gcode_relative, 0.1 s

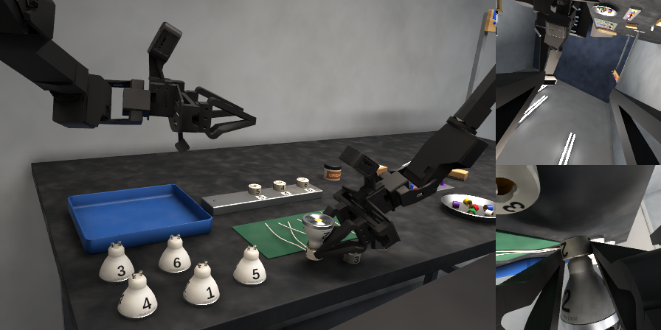R 331 -100 36, 29 79 -54, -94 34 0, 27. L 422 -3 237, -32 -95 -6, 95 -32 2, 66. Camera -93 355 347, 77 -56 -29, -57 -82 6

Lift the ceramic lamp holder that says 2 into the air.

T1 G91 G1 X1.3 Y-0.8 Z10.5 A-0.2 B0.5 C1.0 S22.3
T2 G91 G1 X0.7 Y-1.5 Z0.4
